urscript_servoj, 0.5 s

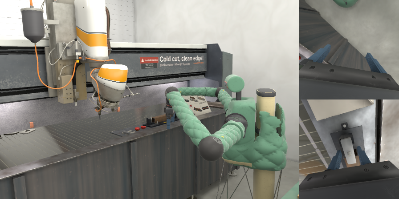R joints 130 74 -121 108 -78 94 -29, 668 -524 81, 0 0 -100, -87 49 0, 48. L joints 99 81 -64 133 117 -102 58, 479 371 194, 10 -18 -98, 0 98 -18, 110. Torso joints 461. Base. Camera 90 1971 613, 31 -94 -15, -95 -31 -3
servoj([2.2708, 1.2930, -2.1205, 1.8888, -1.3626, 1.6349, -0.5103]) # right
rq_move(144) # right
servoj([1.7261, 1.4170, -1.1192, 2.3215, 2.0356, -1.7766, 1.0125]) # left
rq_move(0) # left
set_torso([0.461])
set_base([0.000, 0.000, 0.0000])

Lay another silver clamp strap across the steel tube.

servoj([2.2770, 1.2570, -2.0851, 1.8716, -1.3297, 1.6648, -0.4902]) # right
set_base([0.000, 0.000, 0.0004])
